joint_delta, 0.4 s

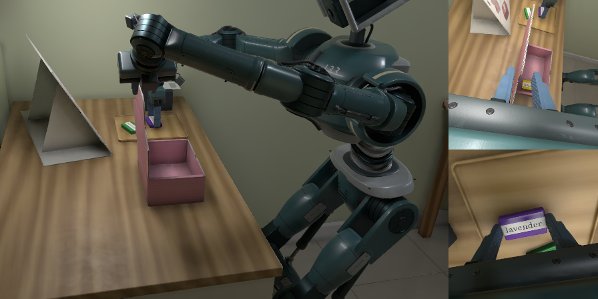R joints 84 60 -89 85 -93 86 -160, 500 -377 826, 0 0 -100, -10 99 0, 69. L joints 109 25 -94 44 -38 89 -64, 596 115 1107, -3 -71 -71, -100 0 4, 28. Torso joints 302. Base. Camera 728 1129 1464, -27 -86 -44, -96 27 7

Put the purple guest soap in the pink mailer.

R548505525506519568501495 B500500500
